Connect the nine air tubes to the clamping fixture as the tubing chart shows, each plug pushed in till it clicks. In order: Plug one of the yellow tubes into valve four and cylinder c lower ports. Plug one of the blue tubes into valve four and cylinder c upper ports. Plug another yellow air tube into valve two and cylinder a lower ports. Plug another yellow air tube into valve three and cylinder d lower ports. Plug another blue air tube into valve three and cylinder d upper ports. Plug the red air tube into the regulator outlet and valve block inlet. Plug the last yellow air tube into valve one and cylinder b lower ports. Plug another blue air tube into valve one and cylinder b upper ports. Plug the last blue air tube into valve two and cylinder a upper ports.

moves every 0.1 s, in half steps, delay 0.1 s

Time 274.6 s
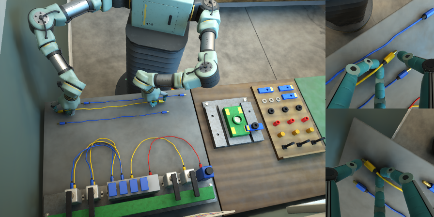C563 R415776377465594495593535513026t500455646i508504648m492504647e402690435 L526776394536593505592464513026t500545646i508496647m492496647e570691385

R514494504495500548500t500505500i493496499m507497499e551506445 L489494500507500453500t500496500i493503499m507503499
R514492504493500547500t500505500m508497498e549518449 L489492500506500455500t500496500i492503498
R514490504493500543500t500505500i495498498m508497498e544526456 L491492501504500458500t500496500i492503498e404524532
R512490503496500531500t500505500i496499497m506499497e529526471 L495490502503500471500t500496500i495501497m505501497e439524522
R508488501498500516500t500505500i496500497e514522486 L499492502t500496500i495500497m505500497e475524509
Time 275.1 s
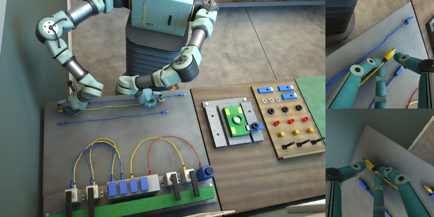C563 R416775377437577491577563511020t500462647i507502649m492502649e411691426 L524775394563577509576436511020t500539646i508498649m493498649e547690390

R504492502t500505500 Lt500496500
Rt500505500 Lt500496500
Rt500505500 Lt500496500
Rt500505500 L501498503t500496500
Rt500505500 Lt500496500
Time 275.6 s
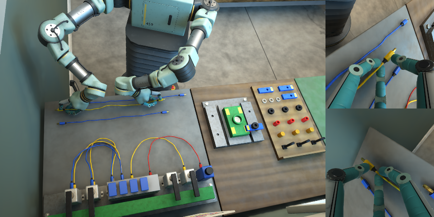C563 R417774377434574491574567510015t500470647i508502648m493502648e412693424 L524774394566574509573433510016t500533646i508498648m493498648e544693391

Rt500505500 Lt500496500
Rt500505500 Lt500496500
Rt500505500 Lt500496500
Rt500505500 Lt500496500
Rt500505500 L504496502t500496500
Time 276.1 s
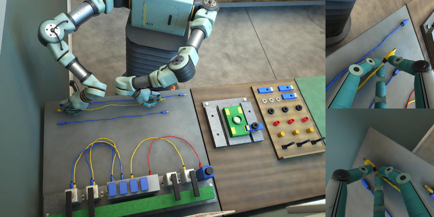C563 R416774377434575491574567510010t500477647i508502648m493502648e412693424 L524774394566574509573433510012t500527646i508498648m493498648e544693392

R504490502t500505500 L502490501t500496500
R504482502t500505500 L502482501499500502500t500496500
R506468502500500496500t500505500 L499470502500500506500t500496500
R507456503501500487500t500505500 L497458501497500512500t500496500
R509448504503500482500t500506500 L497448501497500518500t500496500
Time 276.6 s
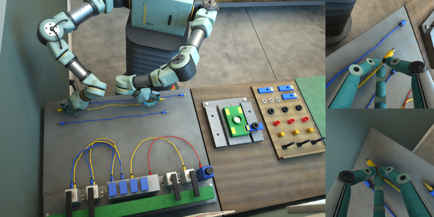C563 R417772377435575491575566510005t500484647i508502648m493502648e412692425 L524771394565575509575434510008t500521646i508498648m493498648e545691391

R507446503504500480500t500502499i493499497m506498497 L497446503496500520500t500496500
R506460502502500486500t500506497i487495494m512495494 L499460502498500516500t500496500
R504476502m513494494 Lt500496500
Lt500495500
Rt500505498i486495493m514495493 Lt500499500i493502497m507502497
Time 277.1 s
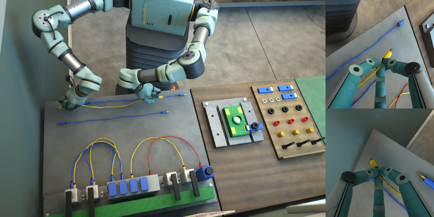C563 R418764377443582492581557511002t500488646i508501649m493501649e408686429 L523764394557582508581443512004t500515646i508497648m493498649e552683390

Rt500506497i484494491m515494491 Lt500495497i487505493m513506493
R503496503t500507497i483494491m516494491 Lt500495497i487506493
Ri482493490m517493490
Rt500508496i481492489m518492489
Rt500509496i479491488m519491488 Li486505493m514505493
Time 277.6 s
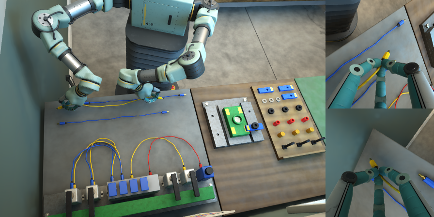C563 R418764377443582492581557511001t500489646i508501649m494501649e408686429 L523764394557582508581443511002t500512645i507499648m493499648e552683390

Rt500509495i478491487m520491487 Lt500495498i485506492m515506492
Rt500510495i477490486m521490486 Lt500494497i483506491m516506491
Rt500511494i476490485m522490485 Lt500493497i482507490m517507490
R504494502500498500500 Lt500492496i481507489m519508489
R504486502501492498500 L504490502501508503500t500491496i480508488m520508488
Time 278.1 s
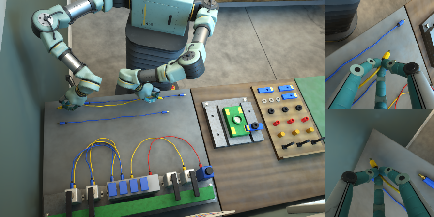C563 R418764377443582492581557511001t500489646i508501649m494501649e408686429 L523764393557582508581443511001t500512645i507499648m493499648e552683390

R504474500501482498500 L504480500501516503500i479508487m521509487
R511464494502470496500 L508472492500528504500t500490495i478509486m522509486
R522456488502462496500 L509468484500536506500m522510485
R539456479502456496500 L512468472501540507500
R554460470499454497500 L514472460500544504500
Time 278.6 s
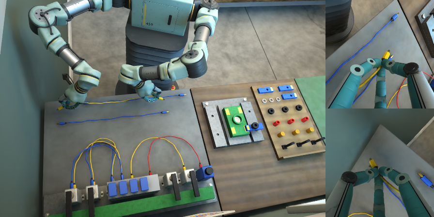C563 R420759376447583483579555526001t500489646i508501649m494501649e405685432 L523760392555584499583445498001t500512645i507499648m493499648e554680389

R566466460498454499500 L517478449500544504500e540510488
R575472455496454500500 L518484440498544504500e542518487
R584478448494454500500 L520490432497544501500e545528486
R592484445493454501500 L520494426496544500500e545536486
R600488442491454501500 L521500418494544500500
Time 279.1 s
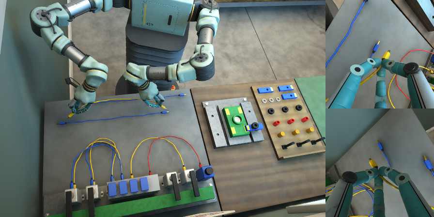C563 R434753366457583465567556549001t500489646i508501649m494501649e407684430 L526757379550585482580447472001t500512645i507499648m493499648e562681387

R603492439490454502500 L521504413492544499500
R606496438488454504500 L522508410491544496500
R608498434488454504500 L521510407492544494500
R608502434485456505500 L522514405490542494500
R608504434485458505500 L522516405489542495500e553590498
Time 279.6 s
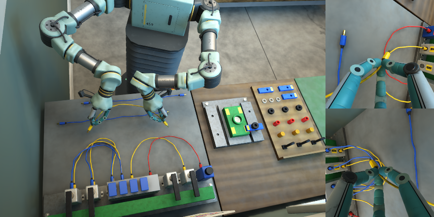C563 R456752352469579447547561564001t500489645i508501649m494501649e416688422 L530758360543583463566444451001t500512645i507499648m493499648e572690385

R608508434485458505500 L522518405487542495500
R608510434482458506500 L523520408486542492500
R606514434482456506500 L522520410484542491500
R603516435480456507500 L521522413482542490500
R599518435478458506500 L517522418482542490500
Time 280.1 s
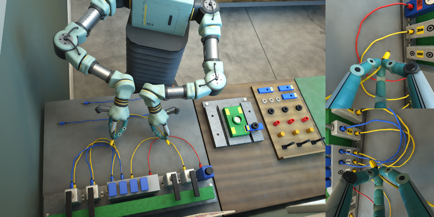C563 R479755337485571432524570568001t500489645i508501649m494501649e428695413 L534763339533577445547436439001t500512645i507499648m493499648e582707385

R594522435478458506500 L514522424480540490500
R588526435478458506500 L510522430480540490500
R582532434476458505500 L508520434480540490500
R570546430476462505500 L505520441479540487500
R559556425478464506500 L504518448479538487500
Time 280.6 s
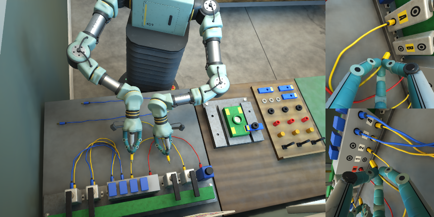C563 R498760322504560420501580560001t500489645i508501649m494501649e439705409 L536768323521566428523425438001t500512645i507499648m493499648e589716387

R542556431483474504500 L501516461480534490500
R528548444488484504500 L498512473486526492500
R514530467 L496506488491516496500
hold
hold
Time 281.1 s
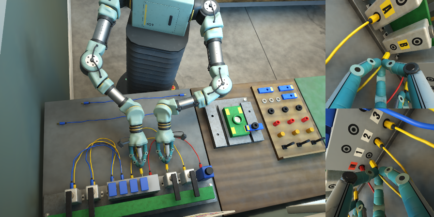C563 R506770310515552416491585551001t500489645i508501649m494501649e450715407 L536771315510557419507418443001t500512645i507499648m493500648e594718388

hold
hold
hold
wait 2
R497498503 L499494502
hold
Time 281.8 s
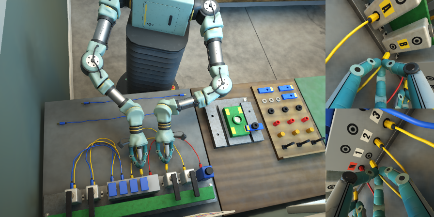C563 R506770309515552416491586551001t500489645i508501649m494501649e451715407 L536771315509557418506418443001t500512645i507499648m493500648e594718388

hold
hold
hold
R497494501496504498500 L502496496488494497500
R494492498492508499500 L504496491479490498500
R498494495492506499500 L502498490480490496500
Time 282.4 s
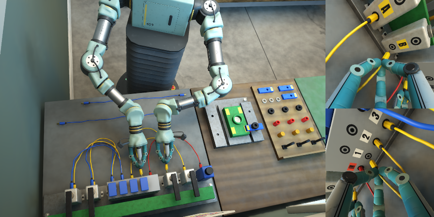C563 R506770309515551415491586551001t500489645i508501649m494501649e450716407 L536770314510556418507417445001t500512645i507499648m493500648e593718388

R502498494494504498500 L500498489
R505500493 L499500491
R505502493 L499502493
R507502494 L496504494
R507502494 L496502494
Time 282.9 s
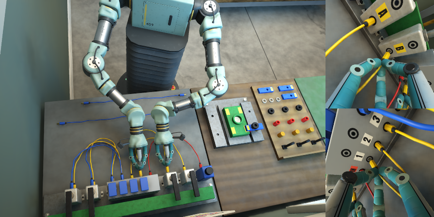C563 R506771307512548413494588548001t500489645i508501649m494501649e452718407 L536771312515548414507412452001t500512645i507499648m493500648e590721389

L499500493
R500496496 L500496494t500490495
R498494495 L505494493
R497492492 L508492492
hold
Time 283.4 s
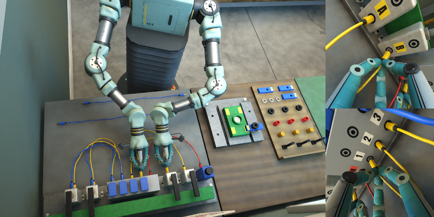C563 R507771306513548413494588548001t500490645i508502649m494501649e454718406 L536771311514548414507412452001t500512645i507499648m493499648e589721389

hold
hold
hold
R503498493t500512494i475488483m524489483 L504498491t500488494i476511484m524511484
R504498486i474488482 L504498484i476511483m525511483
R505496483t500512493m524488482 L507496479
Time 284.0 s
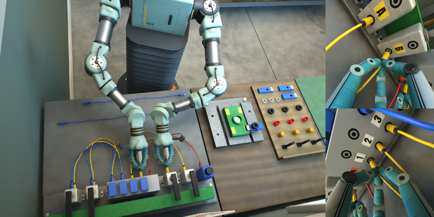C563 R506771306513548413494588548000t500490645i508502649m494501649e455718406 L536771310514548414507413452001t500512645i507499648m493499648e589721388

R504494480 L508494480
R503490477 L513492475t500493496i481508488m519508488
R503492471 L514492471497498501500t500497499i487505493m513505493
R502492468t500510495i477489485m522489485 L516494468t500498499i487504494m513504494
R503494467t500506498i481492490m517492490 L516494466
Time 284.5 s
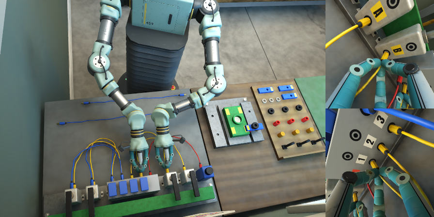C563 R507770304513548413494588548000t500491644i508502649m494502648e458718406 L536770308514549414507413452001t500511645i507498648m493499648e588720388

R503494473t500502499i486494493m512495493 L515496469
Li487507493
Lt500499499i486508492m513508492
Rm513492493 Lt500498499i485510491m514509491
Lt500497499i484511490m514510491
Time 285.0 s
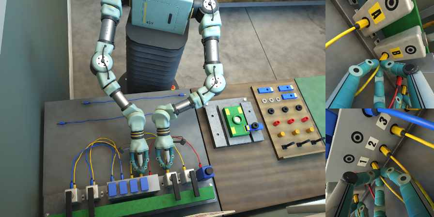C563 R507770302513549414494587548000t500493643i507505649m493504648e461717405 L537770307514549414508413452000t500509644i507495649m495496648e588720388

Rt500500501 L514494478i483511489m515510490
R502498486i486491492m514491492 L511496485t500496499i482512489m516511490
R501500498t500501500i485490491m515490491 L508498497t500496498i481513487m517512489
R499502508i486490492m515490492 L504500506t500495498i480513487m518512488
R498504514t500499501i487491493m513492493 L502502512t500494497i479514486m519513487
R498504514 L500502515t500494497i480512486
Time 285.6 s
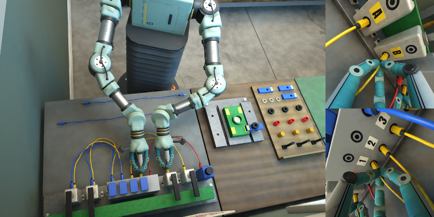C563 R507770303513548413494588548000t500492643i507504649m493504649e459717405 L537770307514548414508412453000t500509644i506496649m495497648e588720388

R500502511m513493493 Lt500498499i486509491m513508492
Lt500499500i489507493m511506494
hold
Li488507493
Lt500497499i486508491m512506492
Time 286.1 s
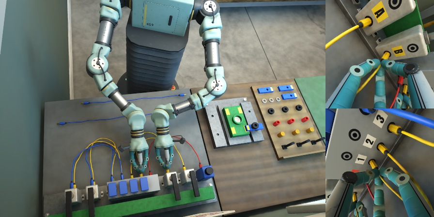C563 R507771304512548413494588548000t500491644i507503649m493502649e456718406 L537771308515548413508412453000t500511645i507497649m495498648e589721388

Lt500496499i485508491m514507492
Lt500495498m514507491
Lt500505498i504497500m496497500
hold
Lt500505498
Lt500508501i504497500m496496500
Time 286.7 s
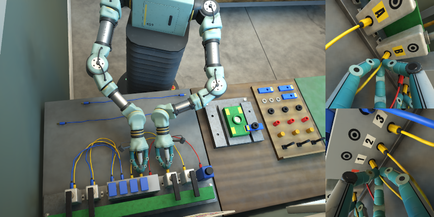C563 R507771304512548413494588548000t500491644i507503649m493502649e456718406 L537771308515548413508412453004t500515643i508496649m494498648e589721389

Ri486493492m514494492 Lt500512503i504497500m496497500
Rt500503499i485493491m515493491 Lt500513504i504498500m496497500
Rt500501500i487494493m513494493 Lt500513503i504498500m496497500
Lt500512502i504498500m496497500
Lt500511500i503498499m496498499
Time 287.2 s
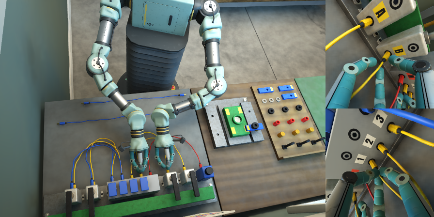C563 R507771304512548413494588548000t500491644i507503649m493502649e456718406 L537771309515548413508412453023t500530647i514492649m488493648e589721389

Rt500502499i486494492m514494492 Lt500510500
Rt500503499i485493491m515493491 Lt500510499i500500498m499499499
Rt500504498i484493490m516493490 Li499501499
Rt500505498i483492489m517492489
Rt500506498i482491489m518492489
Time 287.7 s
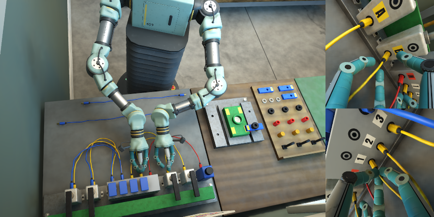C563 R507771304513548413494588548000t500491644i507502649m493502649e456718406 L537771308515548413508412453038t500546647i516491647m485491647e589721389

Rt500492501i500502499m500502499
Rt500493500i503504500m497504500
hold
Rt500491501i503504500m497504500
Rt500490502i504503500m496503500
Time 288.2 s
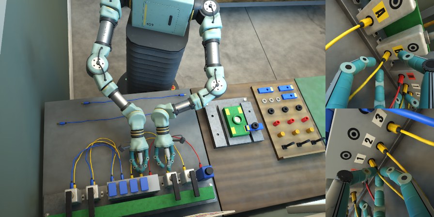C563 R507771304513548413494588548009t500484644i509505649m491505649e456718406 L537771308515548413508412453038t500547646i515492647m485491647e589721388

Rt500489502i504502500m496503500
Rt500489502i504502500m496502500
Rt500490501i504502500m496502500
Rt500490501i504502500m496502500
Rt500490500i503502499m497502499
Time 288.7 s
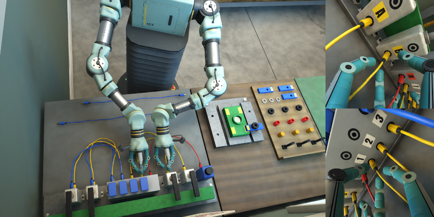C563 R507771304512548413494588548027t500468647i514508649m486508649e456718406 L537771308515548413508412453038t500547646i515492647m485491647e589721389

Rt500490500i501501499
Rt500490499i500500498m500500498
Ri499499499
hold
hold
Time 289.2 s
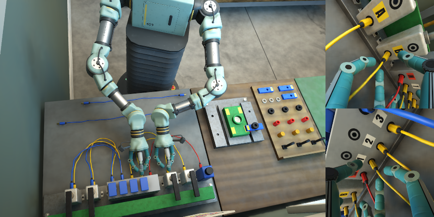C563 R507771304512548413494588548038t500454646i515509647m485509647e456718406 L537771308515548413508412453038t500547646i515492647m485491647e589721389

hold
R492474518506504500500 L499474519508496501500e500482496
R482452534515508500500 L498452536516492504500e506468492
R463432547525516497500e457420495 L496432552524484510500e506458490
R447432554533522494500e453412498 L496432561528478516500e502458490
R434438555536528491500e456418501 L494436562531472519500
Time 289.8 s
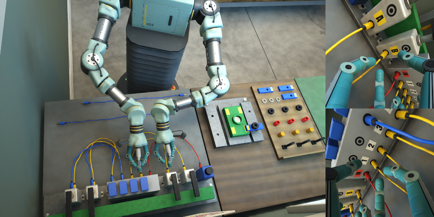C563 R503764309508555417497583555038t500454646i515508647m485509646e451712406 L537764314517556419514417446038t500547646i515492647m485491647e590717388

R425450551537532489500e458430506 L494448560530468521500
R420462547536534487500e461440510 L495460559530466521500e484482496
R416468545534534486500 L496468557528466522500e479476493
R412474546534536486500 L496476557528464522500e483474495
R411480547532536485500 L495480559526464522500e487466495
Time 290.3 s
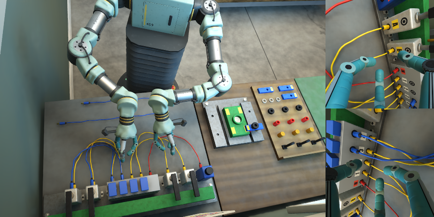C563 R487756319497574433519566572038t500453646i515508647m485509646e441696407 L536756326523574437540434436038t500547646i515492647m485491647e589711386

R408484548531538487500 L496484561526462522500
R408486548530538486500 L495486563523462523500
R406488550530538486500 L496488566523462523500
R405492551528538486500 L496492568523462523500
R403494555528538486500 L498494568521460522500
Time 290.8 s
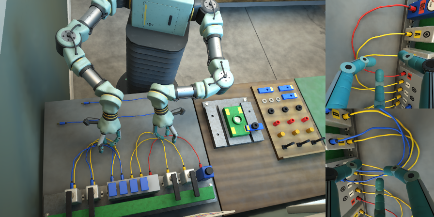C563 R467753329490588453545547576038t500453646i515508647m485509646e432689412 L535754339524587458566453441038t500547646i515492647m485491647e588703385

R403496557528540486500 L494496571521460522500
R403498557526540485500 L496498572521458522500
R404500560525542487500 L495500574519458521500
R406502560523542486500 L495502574519458521500
R407504563523542486500e462494528 L494504576518458520500
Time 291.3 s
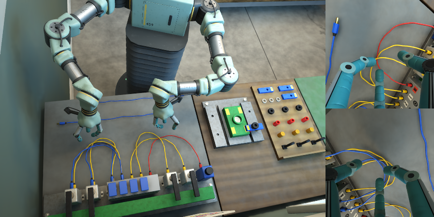C563 R447754341489596473570527567038t500453646i515508647m485509646e421687418 L533754354519596477587473458038t500547646i515492647m485491647e590697385

R408508564522542488500 L494506576518458520500
R411510563521544487500 L494510576516458520500
R416514560518544488500 L495514574515456517500
R422516558518546488500 L497518570513456516500e518518503
R432524554515546491500 L496524561512454514500
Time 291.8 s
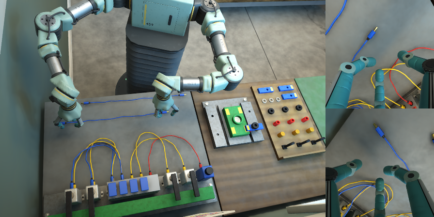C563 R428756354493599491589510544038t500453646i515508647m485509646e412686426 L532756370510599493598489485038t500547646i515492647m485491647e595695385

R444528546512546492500 L497530553510454513500
R463528532509538495500 L498530536507460509500
R479524519506530496500 L499526523504470506500
R494514510503518499500 L500516511503482503500
hold
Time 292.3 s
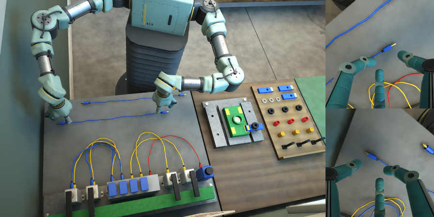C563 R418762361497600500598503518038t500453646i515508647m485509646e407688430 L530762379504600500599496513038t500547646i515492647m485491647e598699386

R503500503
hold
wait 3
R506496502 L503498503
hold
hold
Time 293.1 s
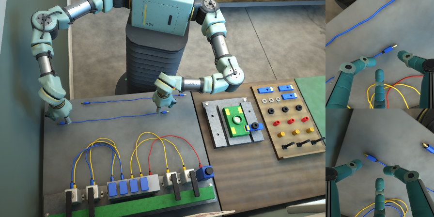C563 R418763362497600500599503516038t500453646i515508647m485509646e407689430 L530763379503600501599497515038t500547646i515492647m485491647e598699386

R504496502 L504498502
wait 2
R502518501 L502522501498502499500
R502540501 L503544499
R502554501 L502560501
R502552501 L503558499500502500500
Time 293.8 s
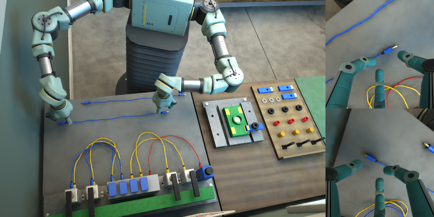C563 R419766362497600500599503516038t500453646i515508647m485509646e407690430 L531766379504600500599496515038t500547646i515492647m485491647e598701386

R501540503 L502546501
R500526504 L502532501
R501512503 L501520503
L501512503
hold
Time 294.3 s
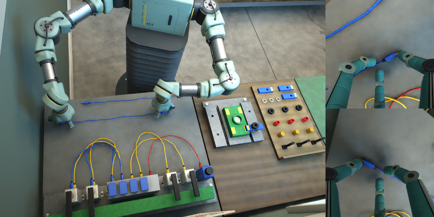C563 R418774361497600500599503516038t500453646i515508647m485509646e408695429 L531776378504600500599496514038t500547646i515492647m485491647e598709387

hold
Lt500499501
Lt500498501
Lt500497502
Lt500498501
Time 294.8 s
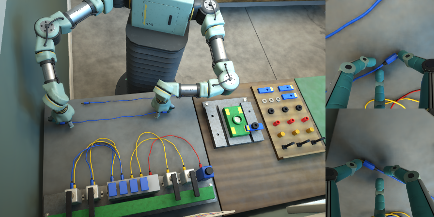C563 R418775361497600500599503516038t500453646i515508647m485509646e408696429 L531777379504600500599496514038t500547647i515492647m485491647e598709387

Lt500499500
Lt500500499
Lt500501498i493503500m506504500
Lt500502497
Lt500503497
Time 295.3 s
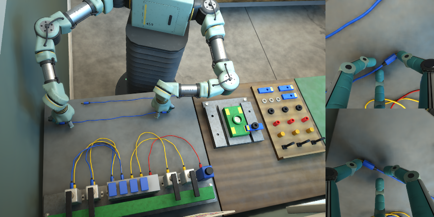C563 R418775361497600500599503516038t500453646i515508647m485509646e408695429 L531777379504600500599496514036t500546647i514492647m486491647e598709387

Lt500502499
Lt500500501
Lt500499502
Lt500498502
Lt500497503
